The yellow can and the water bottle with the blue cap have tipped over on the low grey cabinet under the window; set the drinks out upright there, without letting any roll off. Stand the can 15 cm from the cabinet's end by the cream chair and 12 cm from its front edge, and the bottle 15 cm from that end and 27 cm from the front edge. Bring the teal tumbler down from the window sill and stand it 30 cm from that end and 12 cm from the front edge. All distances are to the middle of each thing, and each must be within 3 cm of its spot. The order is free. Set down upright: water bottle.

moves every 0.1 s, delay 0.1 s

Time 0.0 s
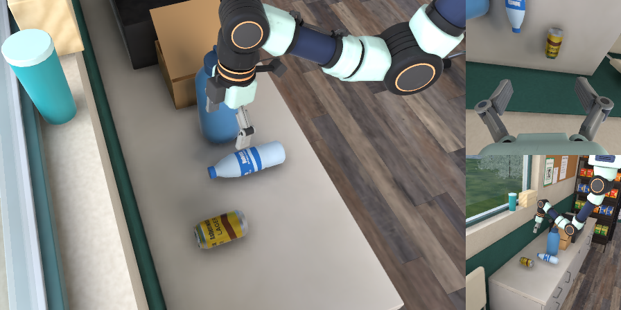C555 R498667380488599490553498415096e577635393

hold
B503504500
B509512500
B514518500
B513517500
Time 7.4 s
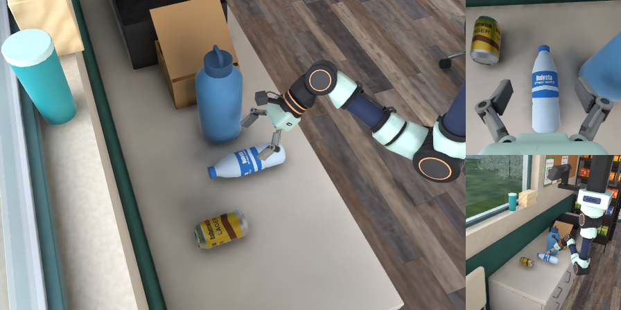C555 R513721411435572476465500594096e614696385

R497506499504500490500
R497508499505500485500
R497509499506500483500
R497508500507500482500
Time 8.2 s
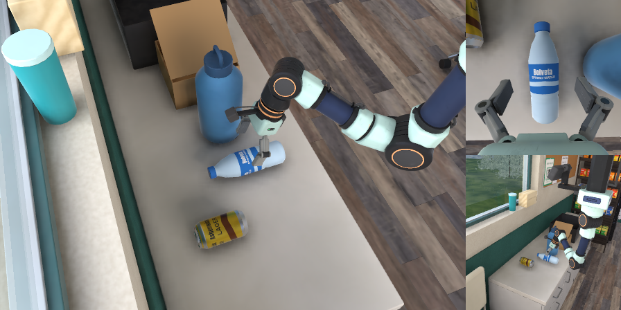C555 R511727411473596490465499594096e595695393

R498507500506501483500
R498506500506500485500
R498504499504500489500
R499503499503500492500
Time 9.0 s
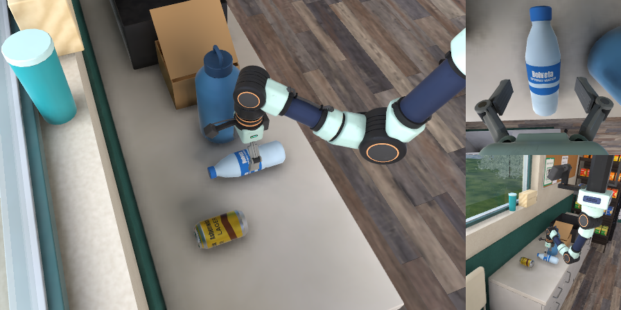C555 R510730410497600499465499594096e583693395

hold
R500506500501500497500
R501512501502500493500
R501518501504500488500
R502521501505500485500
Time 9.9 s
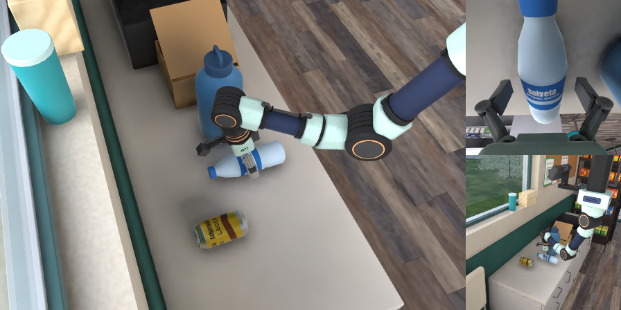C555 R510742411523597508466500594095e572689394

R501504500501500498460
R500501500500500500460
R500500500500500500460
R500500500500500500490
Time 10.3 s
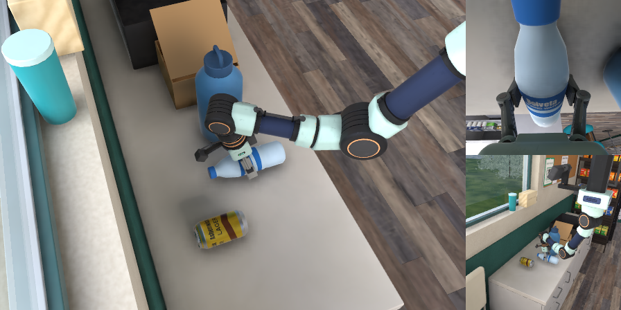C555 R511743411526596509466500594063e571688394

R500500500500500500490
R500500500500500500490
hold
hold
R500495499499500503500
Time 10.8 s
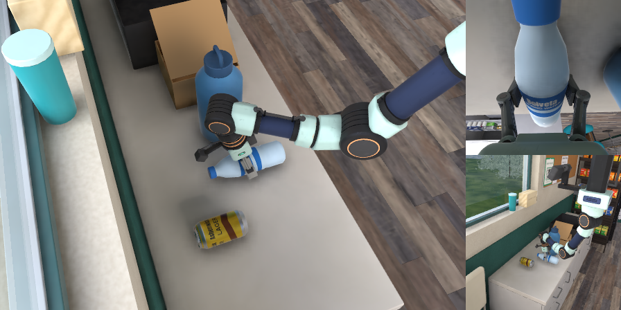C555 R511743411526596509466500594062e571688394

R500490498498500506500
R500486497496499511500
R500483495495499514500
R501482492494500515500
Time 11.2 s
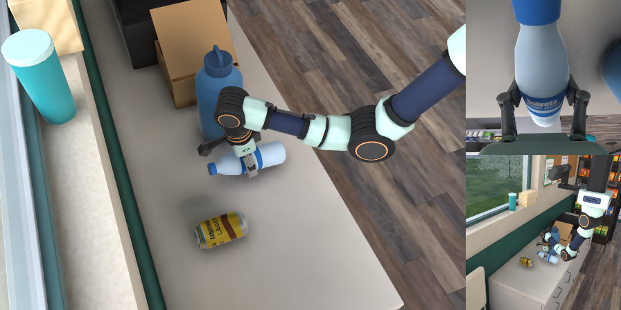C555 R511738409511599504465500594062e579691394

R502483490493500516500
R502484488493500517500
R503484487494500517500
R503484485494501517500
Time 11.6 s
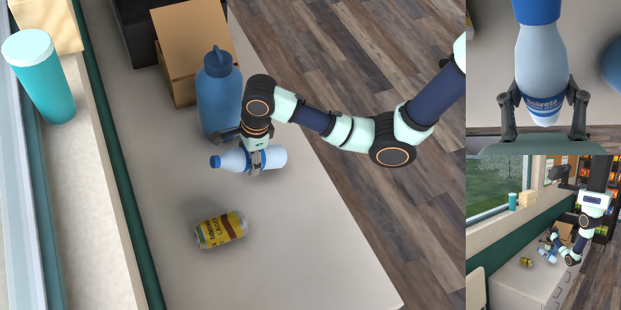C555 R512731405486599495465500594062e592695392

R503484484493500518500
R504484482493500517500
R504484480493500517500
R504484477493499518500
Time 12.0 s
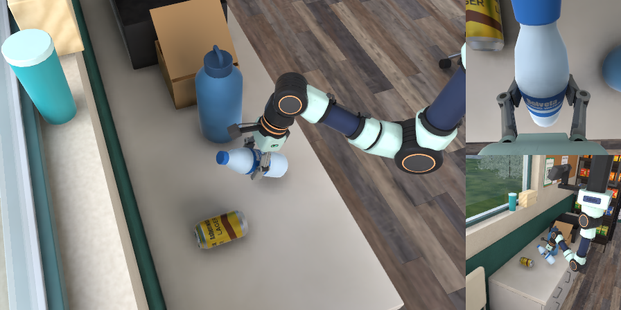C555 R513725397461591486465500594062e606696389

R505484476494498518500
R506484473493498518500
R506484470493498517500
R505485467493497517500
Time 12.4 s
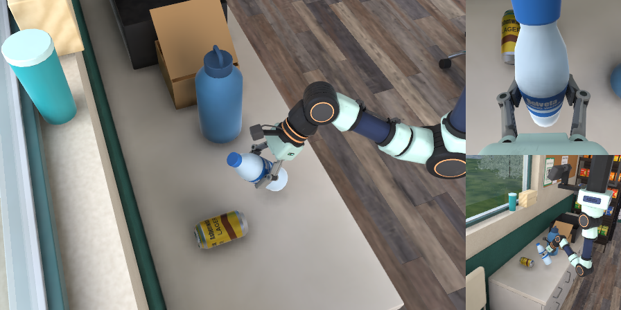C555 R515719386440576477463500593062e622695386

R505486464493496517500
R506487460492496517500
R506488455492495517500
R506490449492495516500
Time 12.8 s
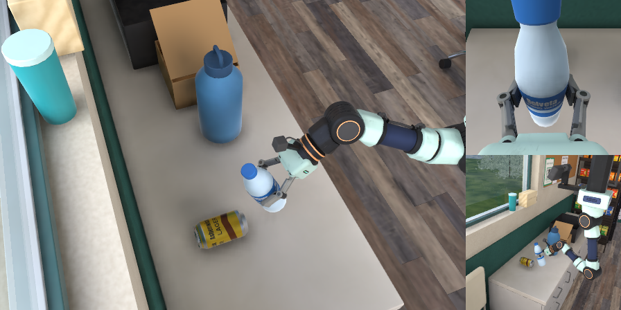C555 R517713369425556466458500591062e637692389

R504493447493495515500
R502498445493495513500
R501501445494495512500
R500503449495494510500
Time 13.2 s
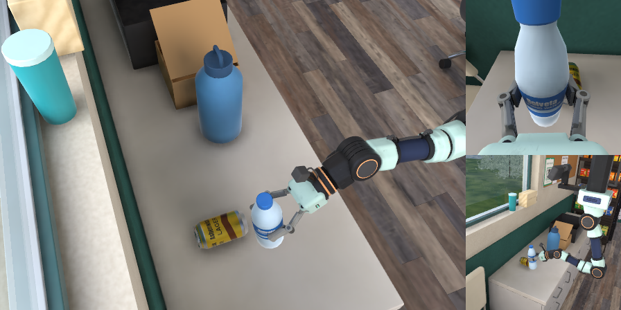C555 R518712347418537457454499589062e637691400

R500504456495494508500
R499505466496495505500
R499504478498496503500
R500502488500497501500
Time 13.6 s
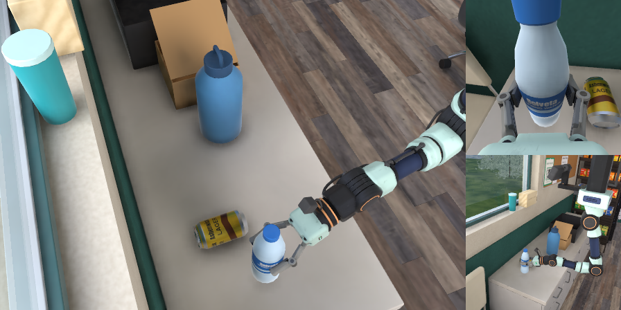C555 R518714333418527450448500585062e630692403

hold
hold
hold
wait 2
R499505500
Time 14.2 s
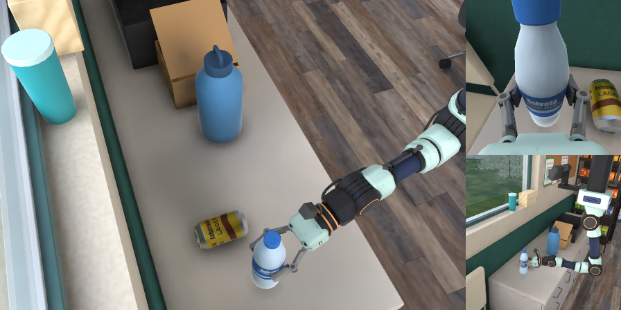C555 R518714332419528449447500585062e630693403

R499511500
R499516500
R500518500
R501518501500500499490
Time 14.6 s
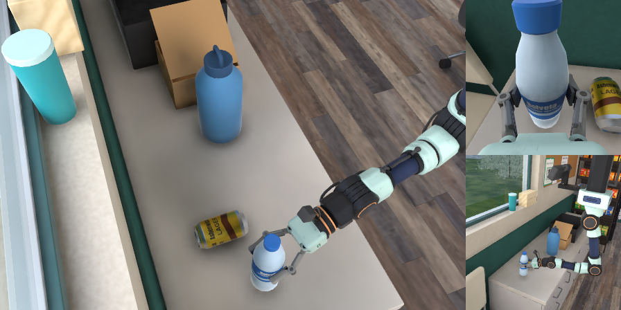C555 R517719332418527449447500585060e629693402

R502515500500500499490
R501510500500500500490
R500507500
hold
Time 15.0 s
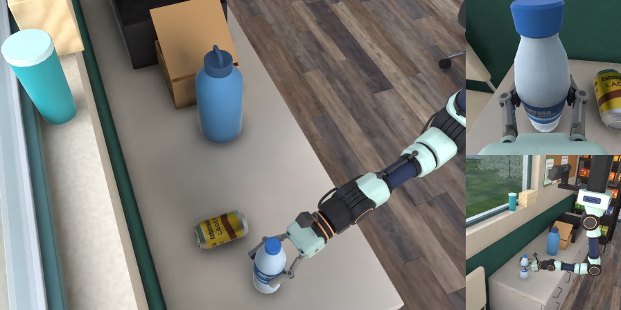C555 R518724332418527449447500585060e628693402

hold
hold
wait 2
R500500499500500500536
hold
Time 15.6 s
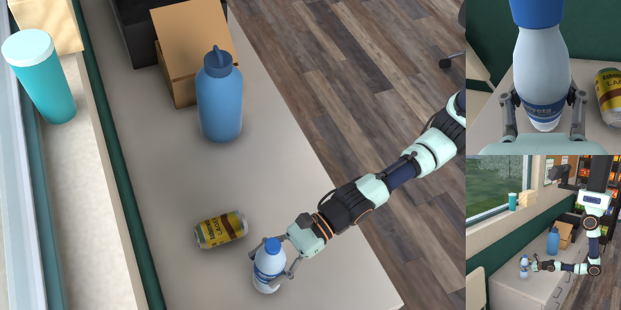C555 R518725332418527449447500585061e628693402

R500499500
R501498501
R506494504
R513488507501499499500
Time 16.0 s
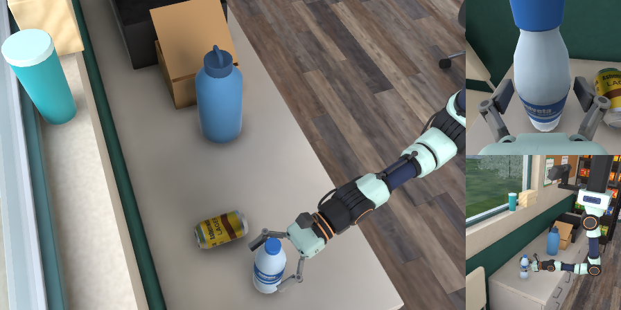C555 R518724332418527449447500585096e629693402

R521478512501499498500
R524468516502499498500
R519459518502500497500
R509453517502500497500
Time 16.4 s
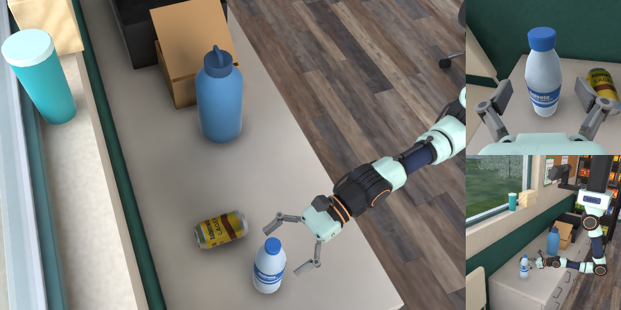C555 R527711339420532449446500584096e639689407

R495451514502502497500
R483453513502503496500
R470460513503505496500
R460470514503506495500
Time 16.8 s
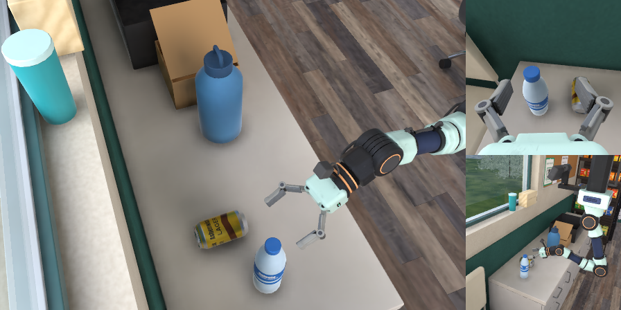C555 R522692344420538453449500586096e636691401

R454488516503507494500
R452504519504508493500
R457521520505507492500
R462533520505506490500
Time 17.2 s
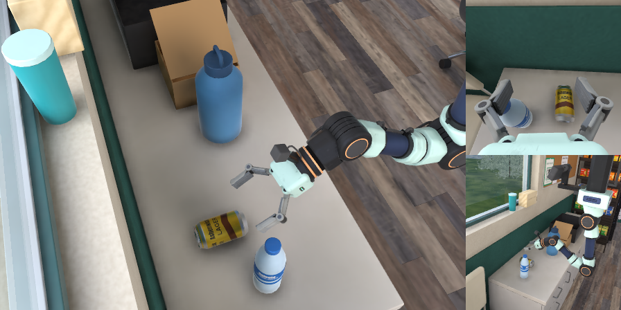C555 R503693352420548463457500590096e617696391

R469541518505505489500
R474544516505504488500
R479546514506503487500
R484544511506502487500
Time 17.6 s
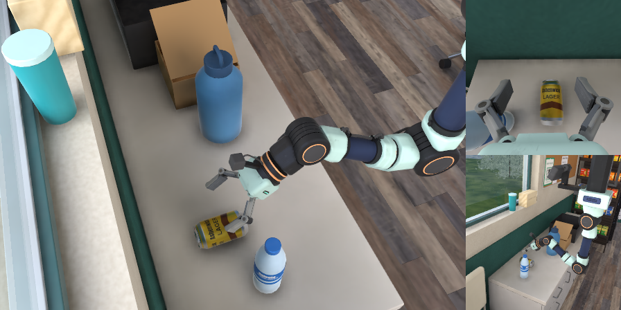C555 R491710358428563470462500593096e605696388

R492534506504502490500
R497523503503501494500
R500513501
hold
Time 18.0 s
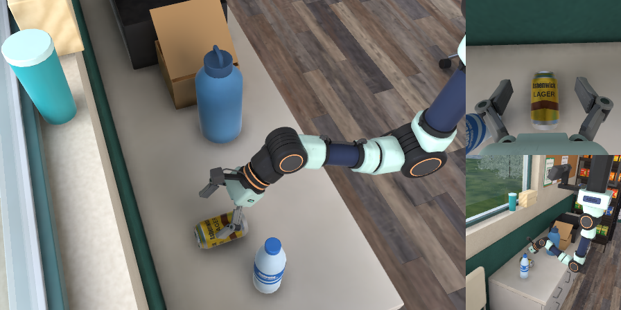C555 R489721360434571474463500593096e601696388

hold
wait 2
R500499500e498505500
Re497510499
Re496514499
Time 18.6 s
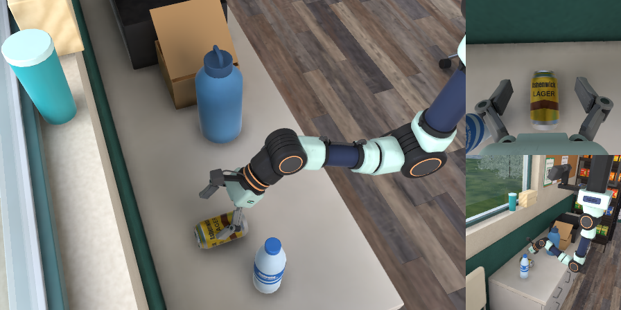C555 R489721360434571474463500593096e601698388

Re495516499
Re494518499
Re493518499
Re494516499
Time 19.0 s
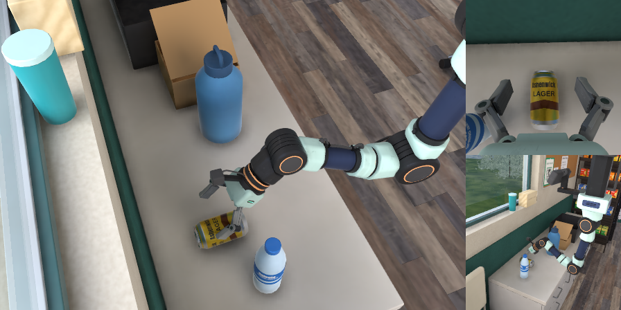C555 R489721360434571474463500593096e599705387

R500501500e495513499
Re496508499
hold
hold
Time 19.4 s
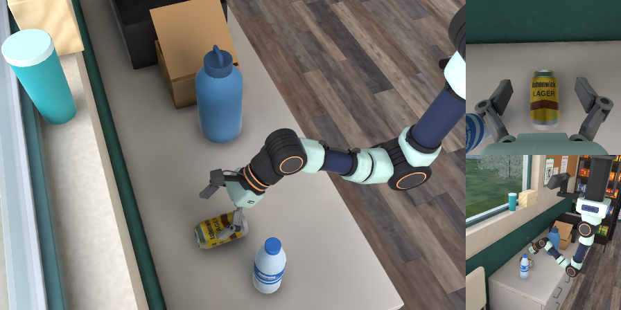C555 R489721360434571474463500593096e597709387

hold
hold
R498504499501501497500
R495509498503502493500
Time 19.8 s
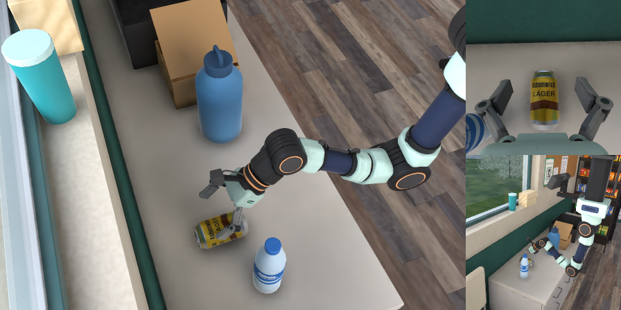C555 R489722360435572475464500593096e596709387

R491512498504502488500
R490515498505503484500
R490517497507504482500
R491517496507504481500
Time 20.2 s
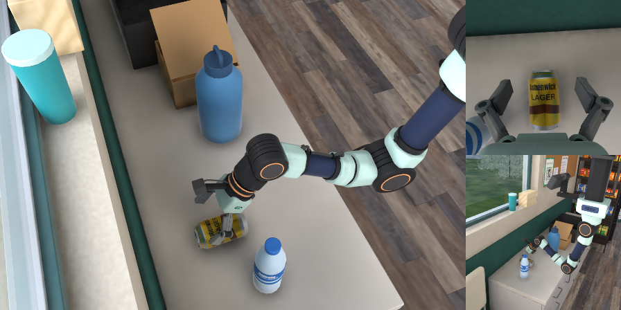C555 R485728359450585483468500595096e584706384

R492516497506502481500
R491514498506501481500
R492513498506501481500
R493512497506500481500
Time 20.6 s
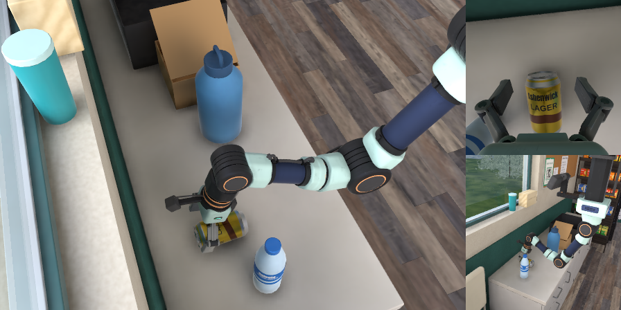C555 R482735358476597492470500596096e568699379

R494512498506500482500
R494511498506500482500
R494510498506500481500
R495509498505500482500
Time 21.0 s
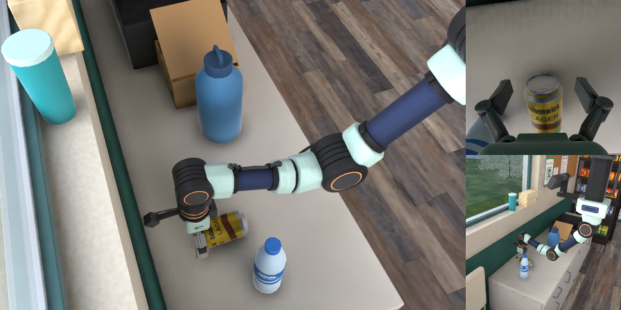C555 R479740357502600501470500595096e552688375

R496507499505500485500
R497506499504500488460
R498505499503500491460
R498503500502500495460
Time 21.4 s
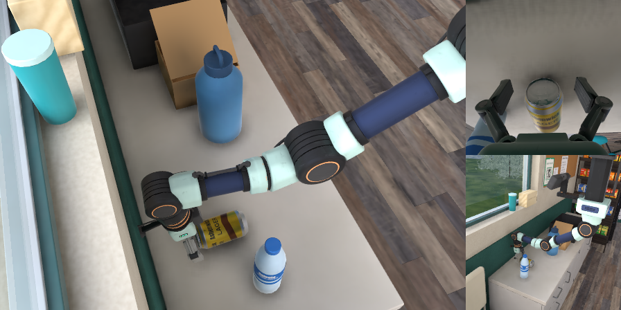C555 R477743356521597507470500595087e538672371

R500501500501500498460
R501501500500500499460
R500501500500500500460
R500500500500500500460
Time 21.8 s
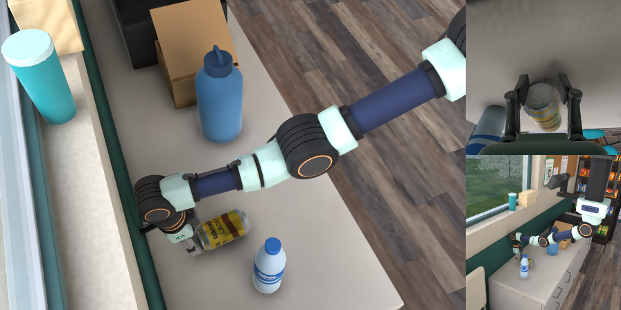C555 R477743357523597508470500595032e536669371

R500500500500500500467
hold
hold
hold
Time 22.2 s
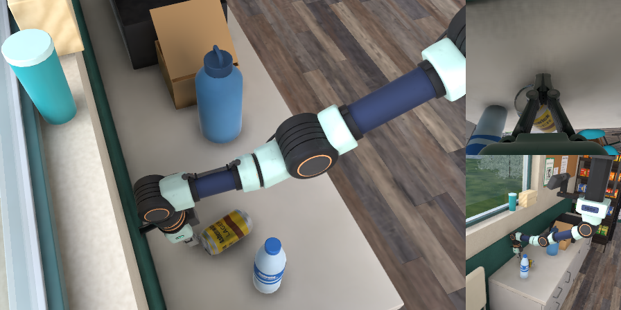C555 R477743357523597507470500595000e536669371

hold
R501498500
R501491500e501494500
R501484500e500484500
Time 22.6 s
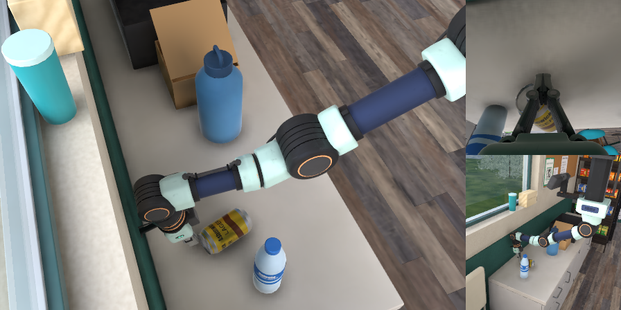C555 R477741357523597508470500595000e536669371

R499481500e499478500
R500485500e500483500
Re500491500
hold
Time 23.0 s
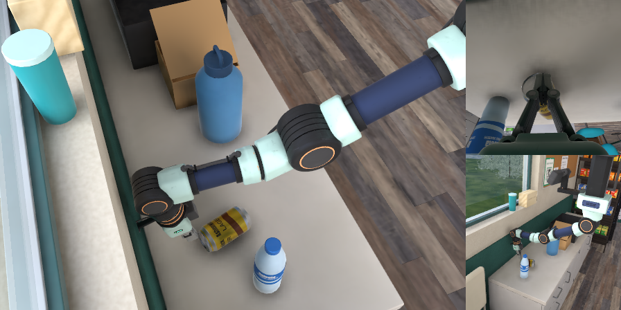C555 R477735356523597508470500595000e536662371

hold
hold
hold
R500496498499499502540
R500492496499498504540
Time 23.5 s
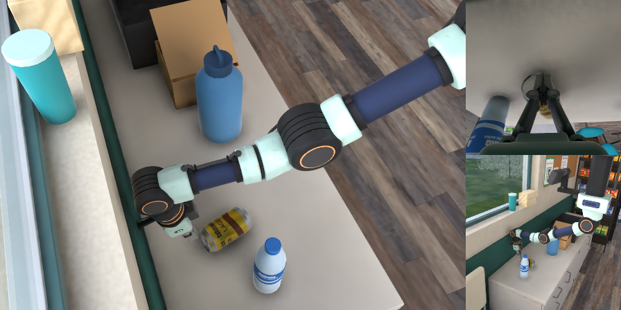C555 R477735356522597507470500595000e537664371

R504490496498495506540
R507489497497491507540
R511489499497487506540
R512490500497485506540
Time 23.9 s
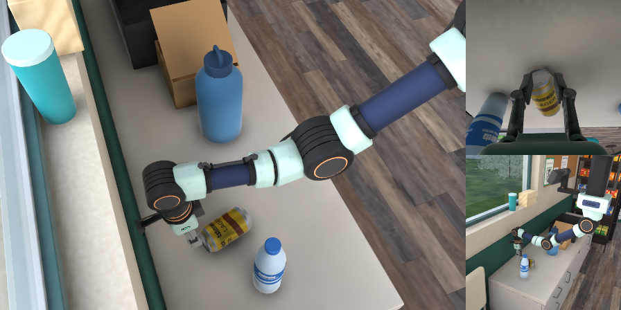C555 R480730355512599506459500591049e546675372

R512490501497484505540
R515492502497485505533
R520496503496490506500
R525502504495495506500
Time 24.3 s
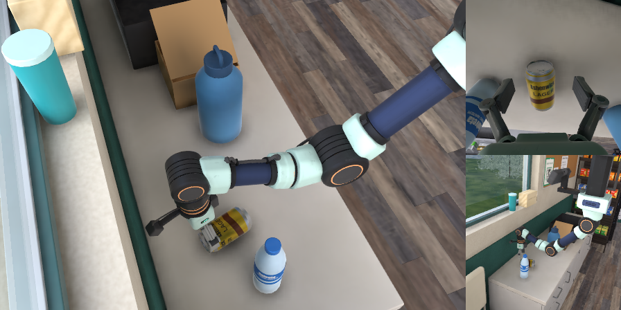C555 R486726356502600502442500581096e557684375

R520508504496498505500
R509511501497499503500
R501508499
hold
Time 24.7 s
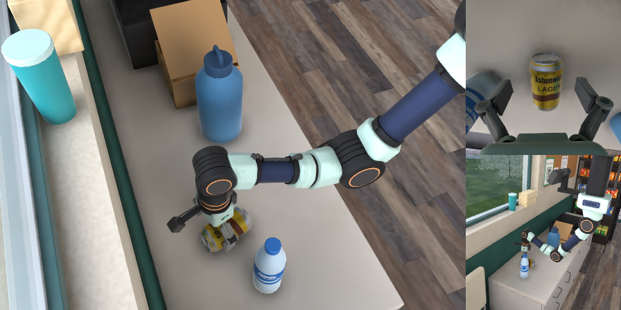C555 R491730356497600497440500580096e565690377

hold
hold
R500502501502501498500
R500506501505501494500
R500510501508501490500
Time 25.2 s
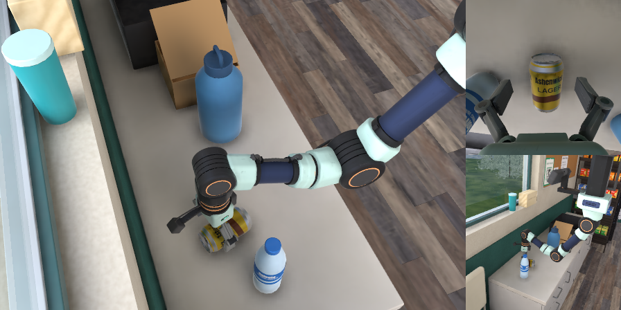C555 R491731357499600499441500580096e563689376

R500513502510502487500
R500516503511502485500
R500517502511502485500
R500516502510501487500
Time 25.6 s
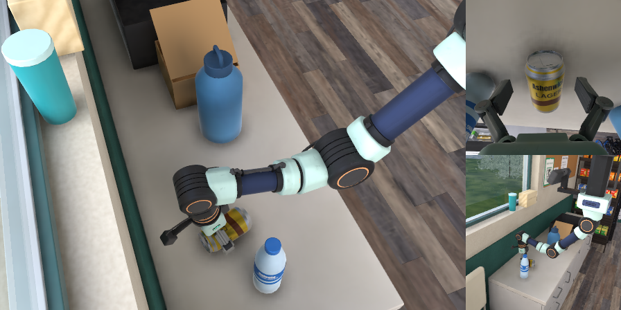C555 R491737358519597513443500582096e552680371

R501514502507500490460
R501511502505500493460
R500507501503500496460
R500503500502500498460
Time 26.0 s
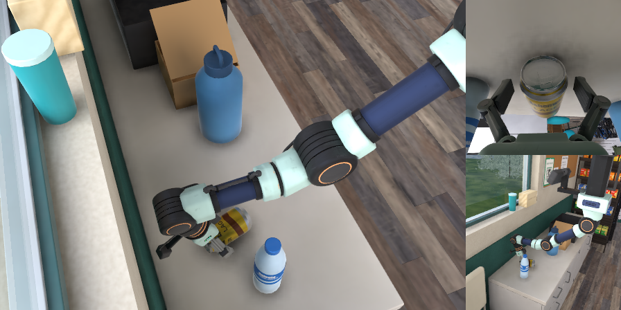C555 R492742358532592523443500582083e543670368

R500501500500500500460
R501500500500500500460
R501500500500500500490
R500500500500500500490
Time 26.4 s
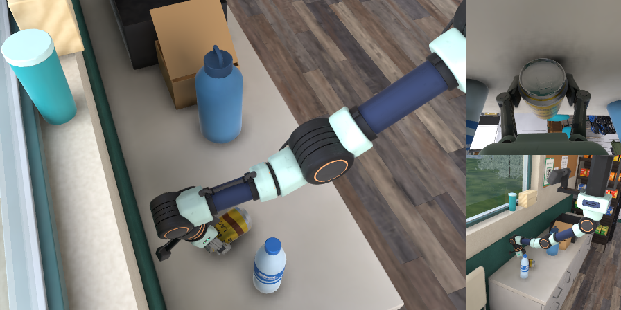C555 R492743359533591524443499582063e542669367

R500500500500500500490
hold
hold
R501497500498500503500
R503492501496500506500
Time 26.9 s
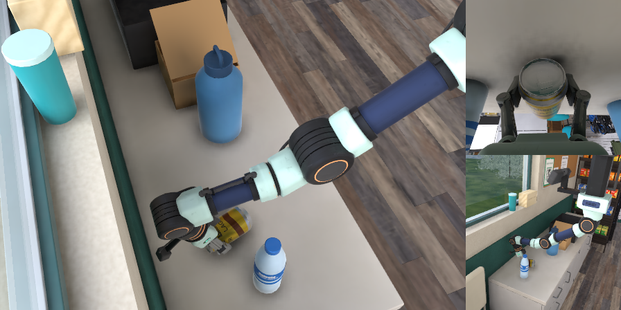C555 R491742358532592523443499582063e544671368

R505490503493500509500
R505489503491500512500
R504487502490500514500
R505486501489500515500
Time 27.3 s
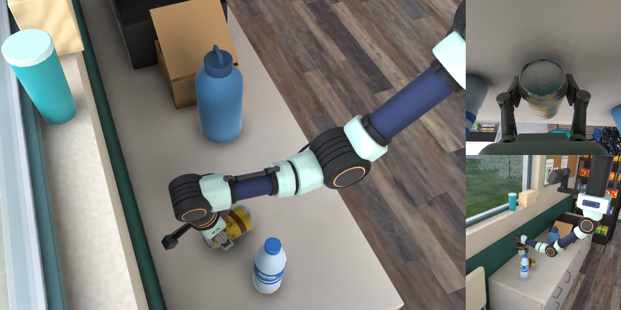C555 R494738359515598511443500582063e558685374

R505486501490500515500
R505486501490500515500
R506485500489500515500
R506485501489500515500
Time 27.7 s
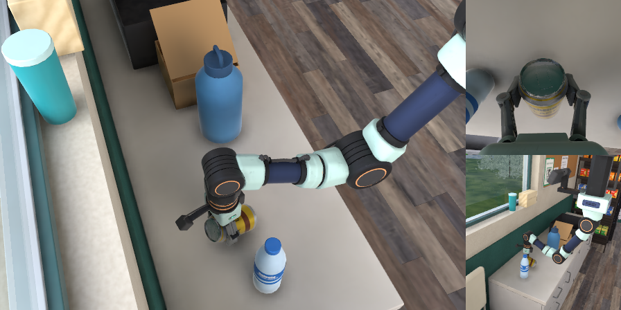C555 R496732359492600495443499582063e572694380

R507485501489500515500
R507484500490499515500
R509482500490499515500
R510480500489499515500
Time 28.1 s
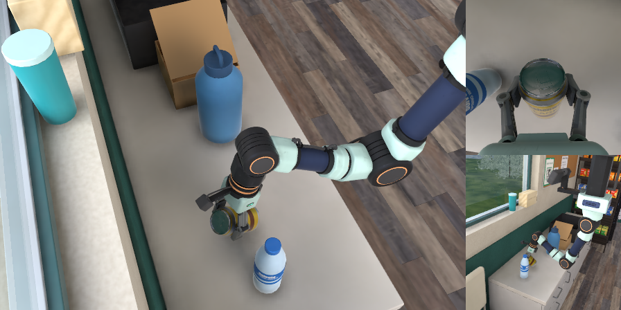C555 R499725360470593480442499582063e586699385

R513479499489499515500
R514479498489499515500
R517476497489499515500
R521473497489500516500
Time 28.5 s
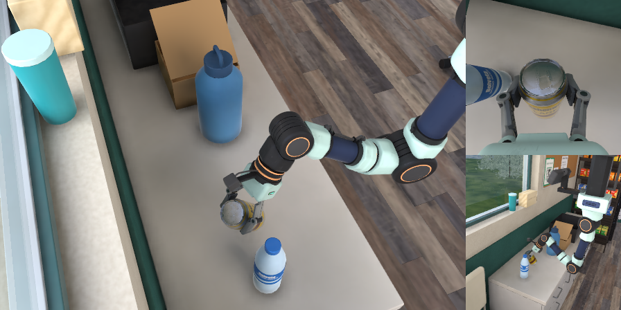C555 R505716359451580465442500581063e602702388

R529471494489501516500
R535471491489502515500
R541474488489502514500
R546479486490500514500
